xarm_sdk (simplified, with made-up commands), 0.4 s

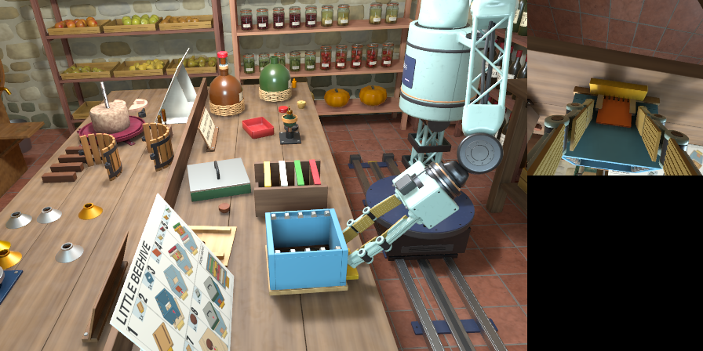R 525 890 61, 74 2 -67, -3 100 -1, 72. Base. Camera 717 1647 706, 1 -86 -50, -100 1 -4
arm.set_servo_cartesian([524.8, 890.1, 60.9, -179.5, 47.9, -177.7])
arm.set_gripper_position(349)
base.move(0.0, 0.0, 0.0)

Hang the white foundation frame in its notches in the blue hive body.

arm.set_servo_cartesian([512.3, 889.2, 73.3, -179.6, 47.8, -177.8])
base.move(0.0, 0.2, 0.0)
